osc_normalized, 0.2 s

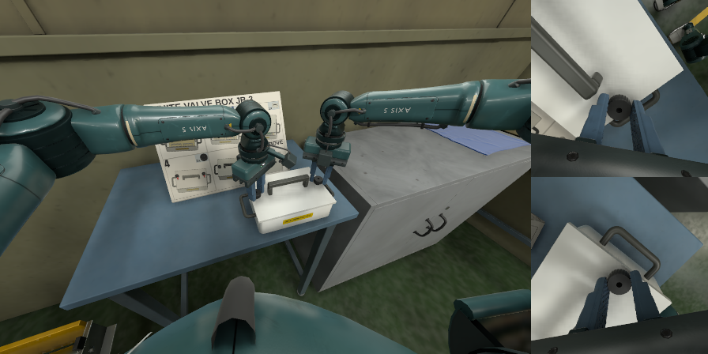R 487 -216 92, 0 0 -100, -46 -89 0, 27. L 453 -26 90, 0 0 -100, -73 68 0, 27. Base. Head -7 41. Camera 113 -10 445, 75 -9 -66, -12 -99 0

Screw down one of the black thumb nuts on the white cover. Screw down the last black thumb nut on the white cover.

[-0.002, 0.001, 0.000, 0.009, -0.004, -0.647, 0.71, 0.000, 0.000, 0.000, 0.003, 0.003, -0.660, 0.70, 0.000, 0.000, 0.000, 0.000, 0.000]
